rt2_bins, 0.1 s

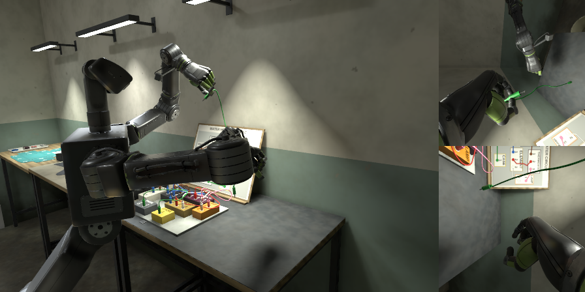R 541 -60 235, 61 -22 -76, 35 94 0, 12, tips 17 28 106, 17 66 108, 6 43 74, -10 40 67, -21 39 59. L 416 132 518, 62 13 -77, -20 98 1, 1, tips 17 -35 107, 19 -56 108, 7 -45 63, -10 -43 56, -22 -41 51. Base. Camera 107 -959 564, 29 93 -21, 95 -30 -4

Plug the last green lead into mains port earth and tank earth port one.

0 127 127 127 128 130 131 222 128 128 128 128 128 128 128 128 128 128 128 128 128 128 128 128 128 128 128 128 128 255 128 128 128 128 128 128 128 128 128 128 128 128 128 128 128 128 128 128
